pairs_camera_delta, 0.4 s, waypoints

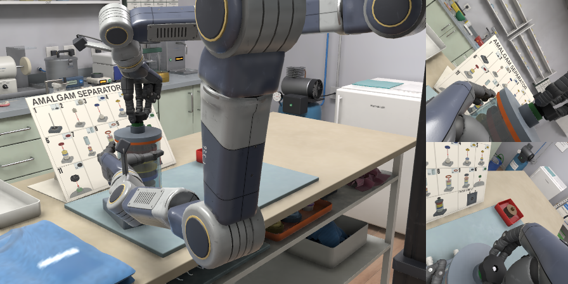R -175 -64 1140, 0 96 28, 29 -26 92, 34, tips 16 21 124, 24 71 126, 6 70 125, -10 43 56, -22 41 51. L -183 18 1146, 39 -36 85, 92 10 -37, 96, tips 15 18 120, 21 -110 122, 4 -112 122, -12 -113 118, -28 -110 98. Base. Camera 515, 0 -96 -28

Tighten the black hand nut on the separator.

R: position x=+0 y=-2 z=-1 rotation rx=-0.1 ry=-8.2 rz=-2.5 grip=-14 thumb thumb_x=+1 thumb_y=+2 thumb_z=+0 index index_x=+0 index_y=-1 index_z=-1 middle middle_x=+0 middle_y=-1 middle_z=-1 ring ring_x=+0 ring_y=+0 ring_z=+0 little little_x=+0 little_y=+0 little_z=+0 | L: position x=+0 y=+0 z=+0 thumb thumb_x=+0 thumb_y=-6 thumb_z=+3 index index_x=+0 index_y=+9 index_z=+3 middle middle_x=+0 middle_y=+5 middle_z=+3 ring ring_x=+0 ring_y=+5 ring_z=+3 little little_x=+0 little_y=+5 little_z=+4 | base forward=+0 left=+0 turn_left=+0.0
